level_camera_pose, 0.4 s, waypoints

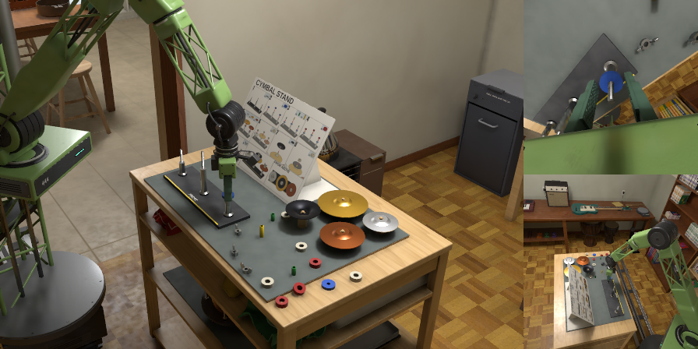R -94 953 1523, 0 100 0, 7 0 -100, 44. Base. Camera 1805, 0 50 87, 100 0 0
R476738631500600500507500400044 B500500500

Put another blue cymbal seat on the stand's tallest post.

R477734630500600500507500400044
